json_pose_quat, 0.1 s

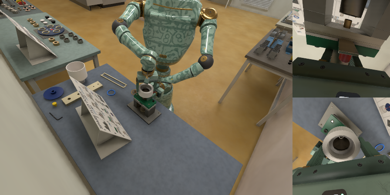R 547 -36 203, 1 -1 -100, 39 -92 1, 91. L 541 -34 135, 86 -51 0, 51 86 0, 39. Base. Camera 1162 80 792, -68 -12 -73, -25 97 7
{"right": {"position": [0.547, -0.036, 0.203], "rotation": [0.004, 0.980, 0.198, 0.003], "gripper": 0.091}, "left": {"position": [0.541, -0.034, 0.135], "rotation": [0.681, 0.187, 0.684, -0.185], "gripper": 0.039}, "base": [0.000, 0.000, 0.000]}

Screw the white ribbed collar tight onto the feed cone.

{"right": {"position": [0.546, -0.036, 0.203], "rotation": [0.000, 0.998, -0.063, 0.003], "gripper": 0.081}, "left": {"position": [0.542, -0.034, 0.136], "rotation": [0.683, 0.184, 0.683, -0.186], "gripper": 0.030}}
